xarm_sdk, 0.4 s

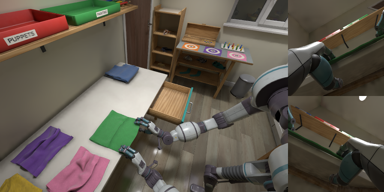R 720 -77 778, 98 11 -16, 17 -2 99, 56, tips 21 20 153, 30 96 154, 6 97 154. L 713 143 777, 98 -11 -17, -17 -1 -98, 57, tips 21 -20 153, 30 -96 154, 6 -97 155. Base. Camera 462 468 1649, 27 -68 -68, -91 -40 4
right.set_servo_cartesian([720.1, -76.6, 778.3, 99.4, -2.2, 95.8])
right.set_gripper_position(402)
right.move_thumb(21.1, 19.6, 153.1)
right.move_index(29.8, 95.9, 154.4)
right.move_middle(5.6, 96.6, 154.5)
left.set_servo_cartesian([712.8, 143.0, 777.3, -99.9, -1.6, -96.2])
left.set_gripper_position(405)
left.move_thumb(20.9, -19.7, 152.6)
left.move_index(29.8, -96.4, 154.3)
left.move_middle(5.7, -97.0, 154.5)
base.move(0.0, 0.0, 0.0)

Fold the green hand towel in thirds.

right.set_servo_cartesian([720.7, -76.4, 775.7, 99.4, -2.2, 95.8])
right.move_thumb(21.2, 19.4, 153.2)
right.move_middle(5.6, 95.5, 154.5)
left.set_servo_cartesian([712.9, 143.0, 776.5, -100.0, -1.7, -96.2])
left.set_gripper_position(399)
left.move_thumb(20.9, -19.6, 153.7)
left.move_index(29.8, -95.6, 155.3)
left.move_middle(5.7, -95.0, 154.5)
